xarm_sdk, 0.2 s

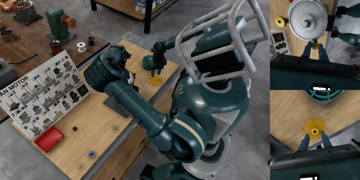R 401 -294 70, 1 0 -100, -38 -92 0, 40. L 437 37 233, 1 0 -100, -98 18 -1, 25. Base. Camera -4 547 979, 36 -54 -76, -81 -58 3
right.set_servo_cartesian([400.6, -293.5, 70.0, -179.9, -0.5, -22.4])
right.set_gripper_position(307)
left.set_servo_cartesian([437.0, 36.6, 233.2, -179.6, -0.1, -100.5])
left.set_gripper_position(192)
base.move(0.0, 0.0, 0.0)

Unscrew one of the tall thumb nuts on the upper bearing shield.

right.set_servo_cartesian([400.4, -293.6, 69.8, -179.9, -0.5, -22.4])
left.set_servo_cartesian([437.6, 37.2, 234.3, -179.3, 0.0, -111.8])
left.set_gripper_position(308)
base.move(-0.1, 0.1, 0.0)
